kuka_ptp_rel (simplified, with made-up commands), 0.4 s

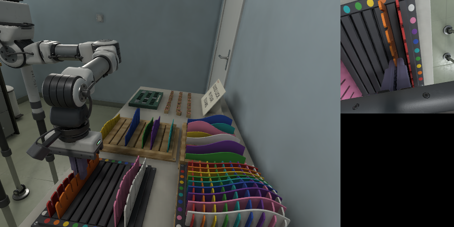R joints -4 96 94 90 84 88 4, 658 -362 35, 0 3 -100, -100 1 0, 2. Torso joints 567. Base. Camera 885 -706 397, -4 90 -43, 99 9 10

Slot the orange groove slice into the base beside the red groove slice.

PTP_REL {A1 -1.16, A2 -0.49, A3 0.02, A4 1.37, A5 0.69, A6 -1.41, A7 -0.24}
GRIP(0.0)
